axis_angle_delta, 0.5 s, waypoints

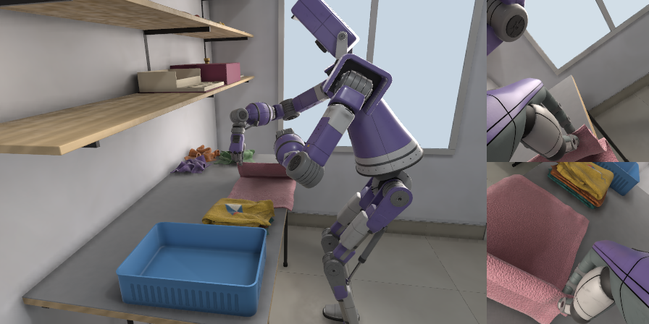R 510 -76 92, -2 -26 -97, 4 97 -26, 0, tips 15 39 123, 16 55 124, 7 45 62, -10 44 56. L 281 -88 94, 1 -25 -97, -4 97 -25, 0, tips 17 -39 123, 18 -56 124, 7 -45 62, -11 -43 55. Base. Camera 181 1299 569, 21 -92 -32, -98 -21 -3

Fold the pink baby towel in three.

right position: -0.2 3.5 -1.5; rotation: -1.00 0.01 -0.01 5.9; thumb: 0.2 1.6 -0.6; index: 0.2 -1.3 -0.5; middle: 0.0 0.0 0.0; ring: 0.0 0.0 0.0
left position: -0.3 3.7 -1.5; rotation: -1.00 -0.03 -0.04 5.3; gripper: 0.0; thumb: 0.0 -1.5 -0.5; index: 0.1 1.5 -0.7; middle: 0.0 0.0 0.0; ring: 0.0 0.0 0.0
base: 0.0 0.0 0.0
